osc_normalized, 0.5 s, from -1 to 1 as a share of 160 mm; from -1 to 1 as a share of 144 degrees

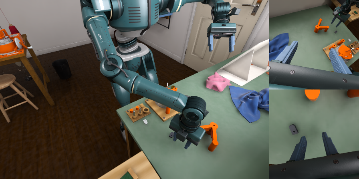R 576 -133 41, -1 1 -100, 96 26 0, 39. L 417 235 288, 58 -51 -64, -65 -76 1, 79. Base. Camera 716 -427 570, -65 39 -65, 53 85 -3

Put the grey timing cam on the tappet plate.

[-0.077, 0.005, 0.000, 0.000, 0.000, 0.005, 0.29, 0.000, 0.000, -0.006, 0.000, 0.000, 0.000, -0.44, 0.000, 0.000, 0.000]
